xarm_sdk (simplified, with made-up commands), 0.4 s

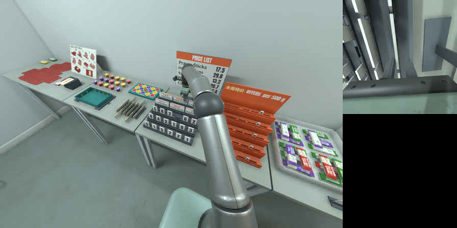R 642 361 149, 8 0 -100, 100 0 8, 22. Base. Camera 5 183 684, 62 29 -73, 42 -91 0
arm.set_servo_cartesian([642.1, 361.1, 149.3, 175.5, -0.1, 90.0])
arm.set_gripper_position(170)
base.move(0.0, 0.0, 0.0)

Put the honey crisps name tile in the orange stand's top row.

arm.set_servo_cartesian([631.4, 360.7, 155.7, 175.5, -0.1, 89.9])
base.move(0.0, -0.1, 0.0)
